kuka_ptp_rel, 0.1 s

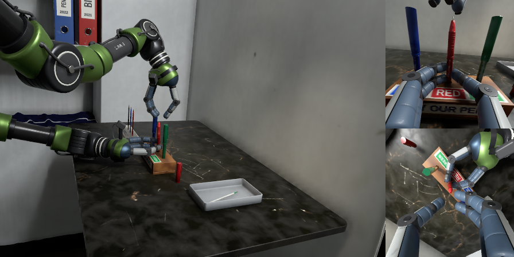R joints -47 45 63 -39 -96 -111, 570 205 922, 0 0 -100, -86 51 0, 16, tips 0 -17 146, 12 16 147, -12 16 147. L joints 6 -16 91 106 -43 -23, 560 197 814, 100 9 0, 9 -100 -1, 3, tips 0 9 144, 12 -11 146, -12 -11 146. Torso joints 570. Base. Camera 347 -709 1161, 33 90 -29, 94 -31 9

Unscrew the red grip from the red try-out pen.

R: PTP_REL {A1 0.04, A2 -0.14, A3 -1.44, A4 0.30, A5 1.06, A6 0.79}
R: GRIP(15.8)
L: GRIP(0.0)
L: SET_thumb({thumb_x 0.0, thumb_y 2.1, thumb_z 2.1})
L: SET_index({index_x 0.0, index_y -2.0, index_z 1.0})
L: SET_middle({middle_x 0.0, middle_y -1.0, middle_z 0.9})
